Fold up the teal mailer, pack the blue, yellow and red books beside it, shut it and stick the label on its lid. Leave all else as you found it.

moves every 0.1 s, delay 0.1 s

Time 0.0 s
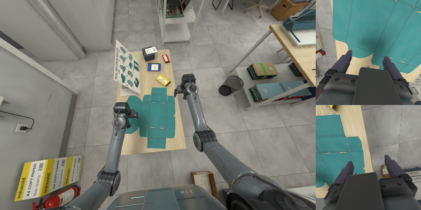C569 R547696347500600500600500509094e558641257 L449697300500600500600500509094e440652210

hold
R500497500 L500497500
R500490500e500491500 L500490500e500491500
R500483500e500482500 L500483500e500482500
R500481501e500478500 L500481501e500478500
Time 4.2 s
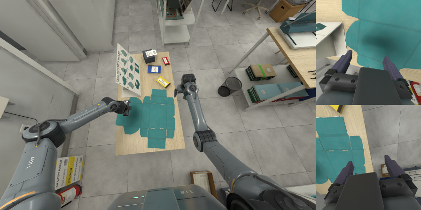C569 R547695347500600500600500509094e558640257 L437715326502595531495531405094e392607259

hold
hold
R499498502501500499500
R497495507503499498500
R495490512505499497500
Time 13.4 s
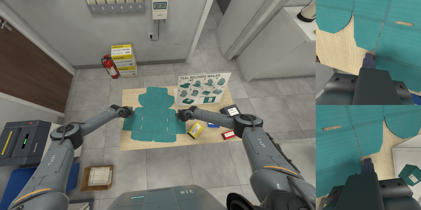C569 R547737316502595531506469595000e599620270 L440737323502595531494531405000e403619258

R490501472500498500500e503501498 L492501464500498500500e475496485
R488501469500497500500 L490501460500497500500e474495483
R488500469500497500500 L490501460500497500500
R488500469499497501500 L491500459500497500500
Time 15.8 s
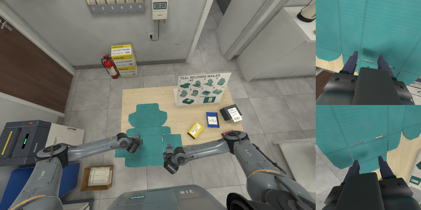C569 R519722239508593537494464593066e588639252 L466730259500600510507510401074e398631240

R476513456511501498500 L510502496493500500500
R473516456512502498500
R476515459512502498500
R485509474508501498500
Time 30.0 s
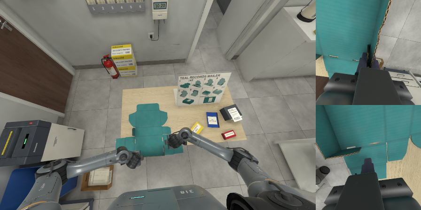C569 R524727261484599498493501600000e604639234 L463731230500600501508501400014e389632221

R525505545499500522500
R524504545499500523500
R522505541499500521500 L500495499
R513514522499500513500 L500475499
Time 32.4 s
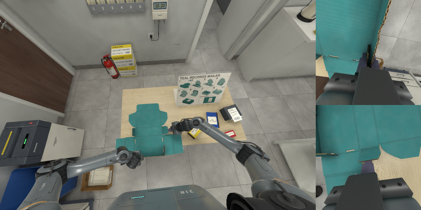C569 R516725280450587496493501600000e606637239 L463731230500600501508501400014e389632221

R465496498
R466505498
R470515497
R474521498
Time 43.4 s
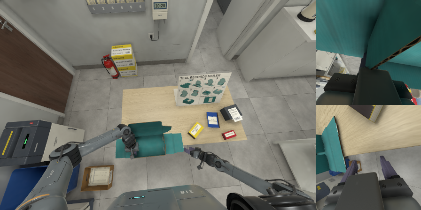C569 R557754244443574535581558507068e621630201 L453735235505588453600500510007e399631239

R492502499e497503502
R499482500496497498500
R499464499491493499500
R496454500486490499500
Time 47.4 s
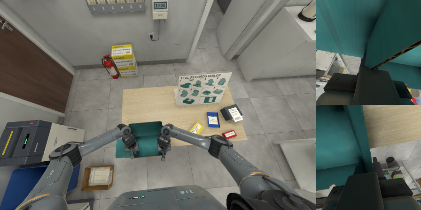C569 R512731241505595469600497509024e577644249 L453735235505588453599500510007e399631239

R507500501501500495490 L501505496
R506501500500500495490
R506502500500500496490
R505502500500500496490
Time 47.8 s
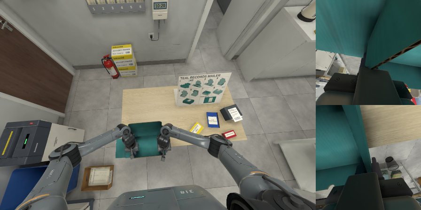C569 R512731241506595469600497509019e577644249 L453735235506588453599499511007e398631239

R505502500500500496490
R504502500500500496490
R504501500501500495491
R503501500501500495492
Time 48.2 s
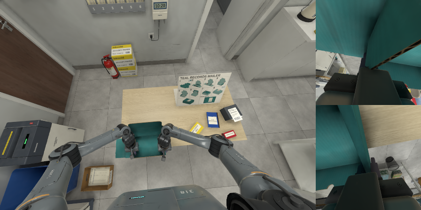C569 R512731241506595470600496509015e577644249 L453735235505588453599499510007e398631239

R503502500500500496492
R503502500500500496492
hold
R502501500500500496510
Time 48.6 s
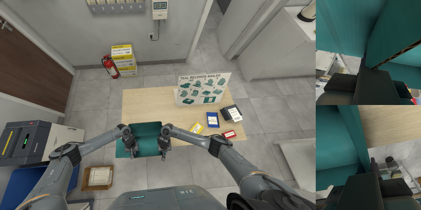C569 R513731241506595469600496509014e577644249 L453735235505588453599500510007e398631239

hold
R500501499e494498507
R502502499e497496509
R503504500e499497506
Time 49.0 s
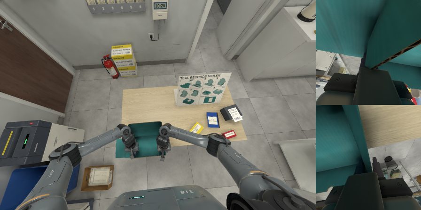C569 R512732241509595470599493509025e575643251 L453735235505588453599500510007e399631239

R503507499e499499502
R502509500500500500474
R502506500
R503502499
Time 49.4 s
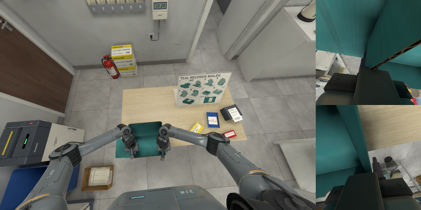C569 R513734241509595469599493509025e574643252 L453735235505588453599500510007e399631239

hold
hold
hold
hold
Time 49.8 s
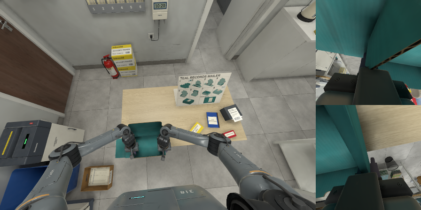C569 R513734241507595469600495509014e576643251 L453735235505588453600500510007e398631239

hold
hold
R501502501497499496507e485497510 L501505496494501500534
R501503503493499494500e476494517 L501504496496501500500
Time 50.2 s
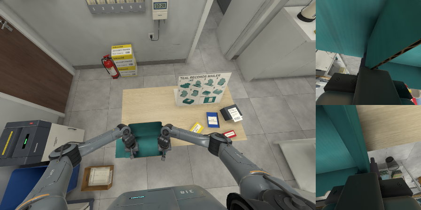C569 R513734241507594468600495509014e576642252 L453735235505588453599500510007e398631239

R501506504489500494500e470493519 L501499497502501500500
R500509506487500495507e468493517 L501494497508501501500
R500509504491500495500e473496511 L500494497506500501500
R501509499494500496507 L498497500502500500500
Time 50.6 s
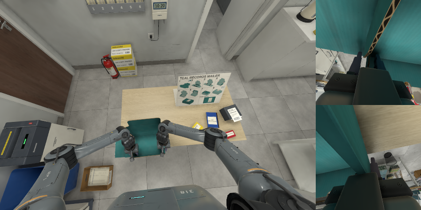C569 R512735243509591460599494509015e570639259 L453733235504592461600500509041e394630236

hold
hold
hold
hold
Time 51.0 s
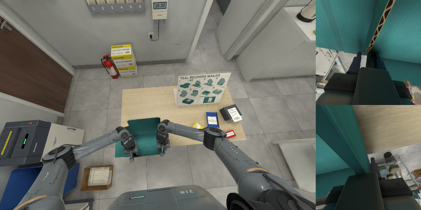C569 R512735243509591460599494509015e570639259 L453733235504592461600500509041e394630236

hold
hold
hold
L498500500
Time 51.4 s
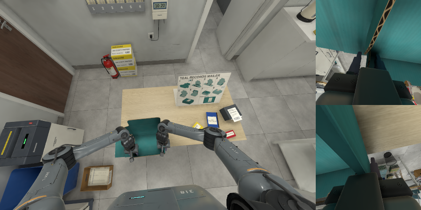C569 R512735243509591460599494509015e570639259 L453733235504592461600500509041e394630236

L497500500
hold
hold
hold
R502506497497498497490 L498477504505499501527
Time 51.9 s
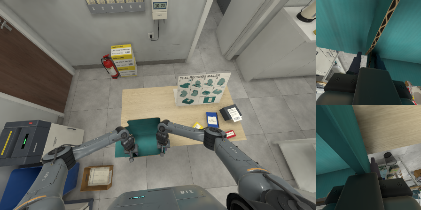C569 R512735243509591460599494509015e570639259 L453733235504592461600500509041e394629236

R502504497500497497500 L495456507511498500500
R502503497 L484458505515498496500
R501503497499499498500 L475471498517497491500
L467485494518496486500e444452436
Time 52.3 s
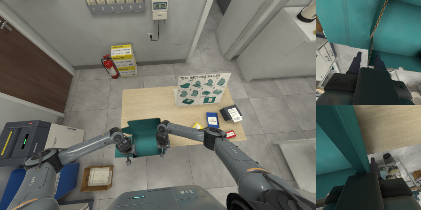C569 R512735243509592462599494511015e570639258 L447717236511598481599492512062e376617225

L461496493519496483500e453447428
L454504494520496483500e466446440
L451509496519496484500
R503503498 L451517497516496487500
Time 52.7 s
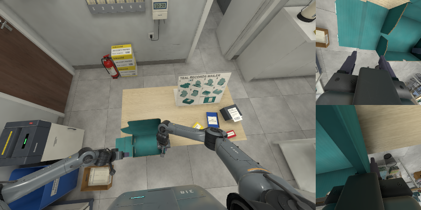C569 R512735243509592462599495510014e571639258 L429717234535593509593465512068e361596201

L453525496513497489500
L455529496510497491500
L455531495508496492500
L457532496507496492500
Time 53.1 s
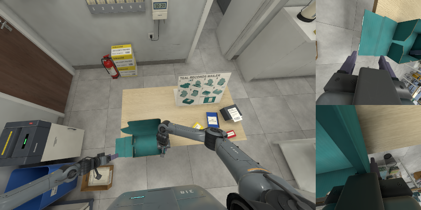C569 R512735243509592462599495510014e571639258 L411727233546586523587451510068e361597197

L460532496507496492500
L480536498509495496500
L504541499510494500500
L521540501509494501500
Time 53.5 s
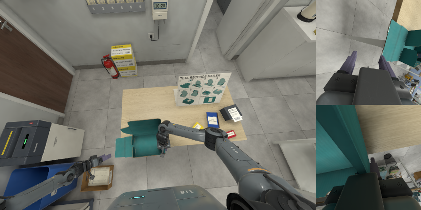C569 R512735243508592462599495510014e571639258 L400745232551577539581442509068e370614194

L525533503507495501500
L520519502504496501500
L511504501501499501500
L503484500496503501500
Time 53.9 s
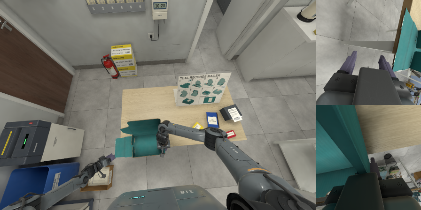C569 R512735243508592462599495510014e571639258 L408754232548574546581442509068e378624192

L501467501491506500500
L505456501486509498500
L513451501482512497500
L521450500482513498500
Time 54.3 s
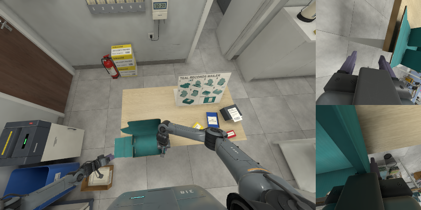C569 R512735243508592462599495510014e571639258 L410739233553580529581443509067e365606198

L527452500485511498500
L533459500490507498500e491477509
L536467502e495485506
L540475503
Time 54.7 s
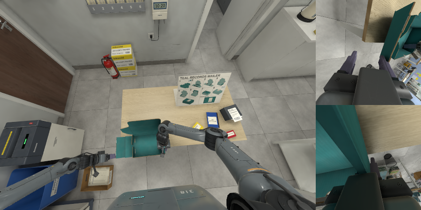C569 R512735243508592462599495510014e571639258 L423719234557582507582443509067e360594201

L543482504
L543489504
L541495504
L539506504
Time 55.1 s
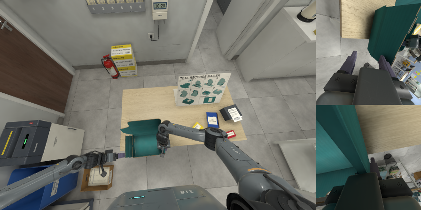C569 R512735243509592462599495510014e571639258 L439713235557582507581443509067e362598203

L538516504499501501503
L534519504496502505500
L529517504493503510500
L519515503491504512500
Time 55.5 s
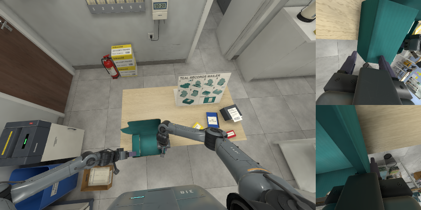C569 R512735243509592462599495510014e571639258 L455719237553585502584447510067e369613209

L507515501490505514491
L499514499490504515500
L497514499490503514479
L495515498490503514500e523517528
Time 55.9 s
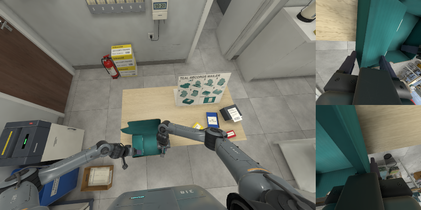C569 R512735243509592462599495510014e571639258 L458725238535593487594467511070e378622219

L494516498491502514473
L495516498492501514500
L497517498493501513490
L492513498494500513489
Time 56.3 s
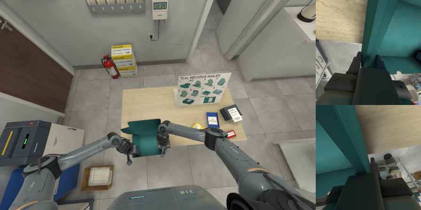C569 R512735243509592462599495510014e571639258 L455732237512596473599491511032e388628229

L491507498496500512496
L490503498497500510500
L490504499499500508490
L491504499499500505490
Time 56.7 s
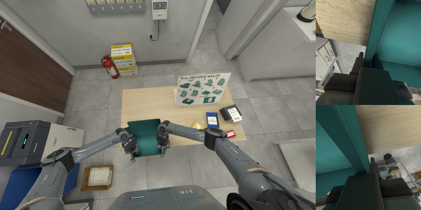C569 R512735243509592462599495510014e571639258 L453733237500595469599503511027e394631233

L491504499499500504490
L492505498500500504490
L493505498500500504490
L493505498499499504490
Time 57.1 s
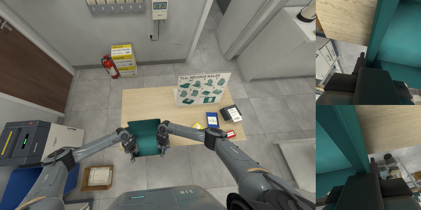C569 R512735243509592462599495510014e571639258 L453733237500595469599503510024e394631233

L493505498499499504490
L494505499499500504490
L495504499499500504491
L496504499499500504491
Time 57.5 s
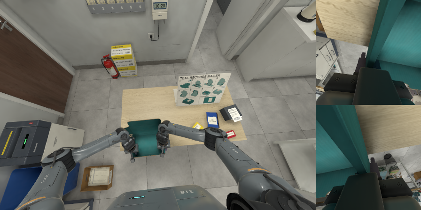C569 R512735243509592462599495510014e571639258 L452733237500595469599504511018e393631233

L496504499499500504491
hold
L498504499500500503493
L499504499500499502493
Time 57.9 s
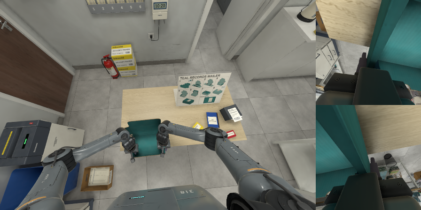C569 R512735243509592462599495510014e571639258 L452733237498595469599505510014e394631234

L499504499500499502493
hold
hold
L498506501496499503507
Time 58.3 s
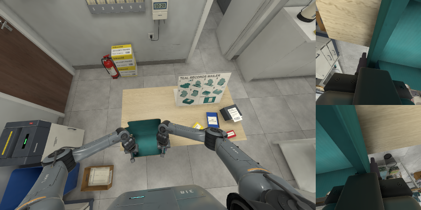C569 R512735243509592462599495510014e571639258 L452733237499595469599505511014e394631233

L498509502492499503500
L498512504488499503500
L498514505488499503507e526506522
L499510504492498501507e517502517
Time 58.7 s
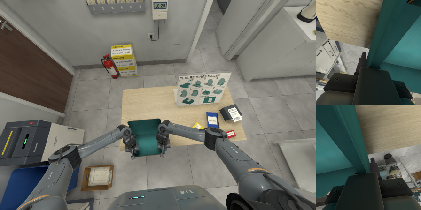C569 R512735243508592462599495510014e571639258 L451735238498591459599507510016e399632238

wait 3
L499508503
hold
hold
R503503497499499496525 L499506503496499501490
L499504503499499502500
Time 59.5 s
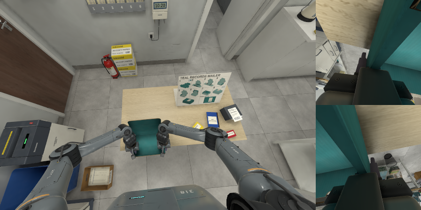C569 R512735243508592462599495510014e571639258 L451735238498592460599507510016e398631239

L499503502
R503499498500499496540 L499503502498499501500
R501481501506498500537
R500461506513498504500e526486515
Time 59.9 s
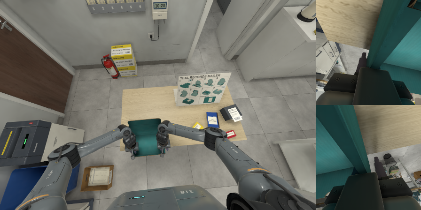C569 R513733243510593464599493510050e573639259 L452735239499592462599506510015e397631238

R506453511516497507500e531473528
R515456513515494507500e532466532 L498503501
R531471517509489505500e537468522 L494502511
R544487521503485503500e543473508 L489502525
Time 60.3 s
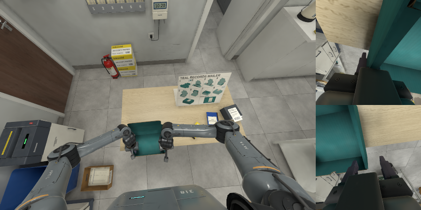C569 R517714247502599486599501517065e588626270 L451735239499592462599505510015e398631239

R551496524501483501500e547475499 L487502532497499504500
R551498523501483501500e546474495 L486502532497500504500
R551498523501483501500e544473492 L485502531
R550497523501482502500 L485502531e515494522
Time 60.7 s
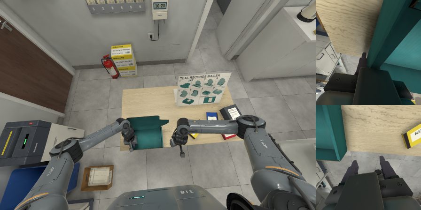C569 R539713257503599489591502541065e608615268 L447735253498592461600505508015e401628246

R551497523502482502500 L485501532498499504500e516491525
R551498522502483501500e537476480 L486501531498499504525e518492523
R550498522501483501500 L491501520
R550498522501482501518 L494501507
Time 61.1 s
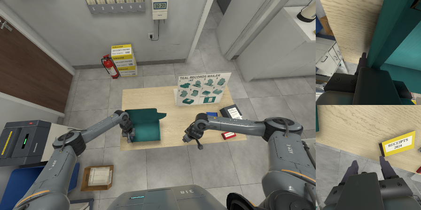C569 R561711267503600492577503564065e624604260 L442735267498592461600505507015e405625253

R550498523501483502500
R550499522501484501500
R550500523502484501500
R550501522502485501500 L499500499499499501500
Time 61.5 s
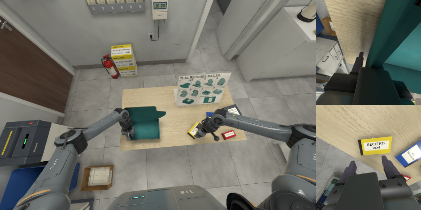C569 R586711279503600495555503583083e634594252 L441735268496592461599508508040e406625254

R548502520501487501500 L499487500505500499500
R543502518501488501500 L499470501511500498500
R540502518501489501500 L498459502516500498500
R546502519501488501500e504491497 L500454503518501497500
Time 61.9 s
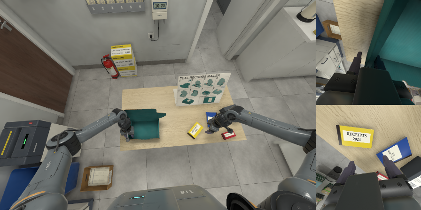C569 R604711286502600497540502591083e638590247 L441726268497596472599505509040e392620248

R550502521501487501500 L502460502516501496500
R551502522501487501500 L501479501
R551503521501486501500
R551504522502486501500 L501500501
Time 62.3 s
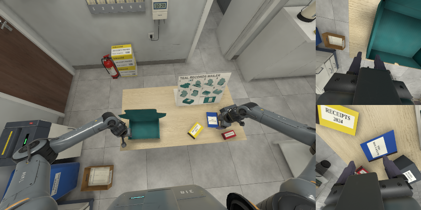C569 R628712297500600498519502598083e638588248 L441713269501599490600500509040e383614242

R543513519502489500500 L500500500500500500500
R528531512501492500500
R513536506500495500500
R504521502
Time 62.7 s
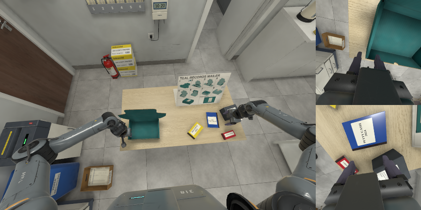C569 R642721302499600500506500600083e632597254 L441713269501599490600500509040e383614242

hold
hold
R499500500
hold
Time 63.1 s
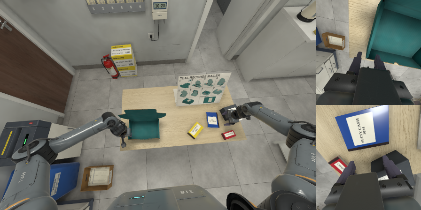C569 R642724303500600500506500600083e631598255 L441713269501599490600500509040e383614242

hold
L501501500
R499501500
L501500500
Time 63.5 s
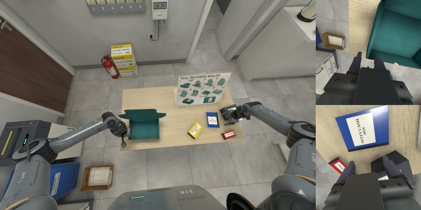C569 R642724303500600500506500600083e631598255 L442713269501599490600500509040e383614242

hold
hold
R498515500500500495500
R496529500500499490500
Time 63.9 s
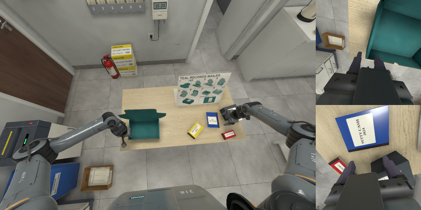C569 R642725303501600500506500600083e630600256 L442713269501599490600500509040e383614242

R493531499499499492500 L498500500
R495523499500501496500
R494512497500506499500e492507504
R489504493500512501500
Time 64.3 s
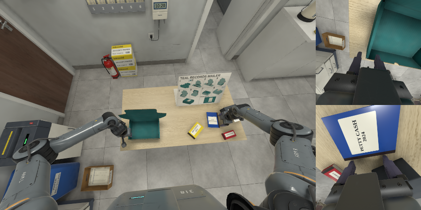C569 R640736302510599499507500600083e623607259 L442713269501599490600500509040e383614242

R484501491501518502500
R484501488501523502500
R483500489501525503500
R482500491501525503500
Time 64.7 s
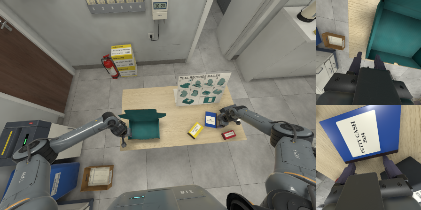C569 R633737298507600498536500593083e626607255 L442713269501599489600500509040e383614242

R482501492501525502500
R481501494501525502500
R480500496502525503500
R480500498502525502500
